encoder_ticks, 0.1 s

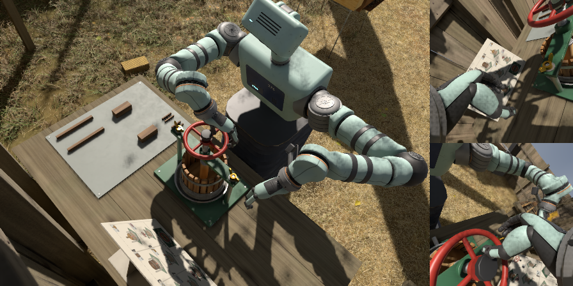R joints 108 22 -37 76 143 -117 8, 466 95 303, 0 0 -100, -39 92 0, 44, tips 25 12 104, 17 69 105, 3 68 105. L joints 98 103 -59 119 122 -77 44, 504 295 261, 0 0 -100, -93 37 1, 43, tips 13 -12 105, 17 -67 105, 4 -67 105. Torso joints 123. Base. Camera 871 415 1042, -43 -36 -83, -73 68 8
3275,2300,1626,2913,3674,721,2141,44,25,12,104,17,69,105,3,68,105,3164,3223,1379,3398,3435,1174,2551,43,13,-12,105,17,-67,105,4,-67,105,123,0,0,2048

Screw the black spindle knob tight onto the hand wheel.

3281,2297,1629,2862,3680,700,2105,44,9,12,104,17,69,105,3,68,105,3165,3217,1379,3396,3433,1170,2556,44,13,-11,105,17,-68,105,4,-68,105,123,0,0,2048
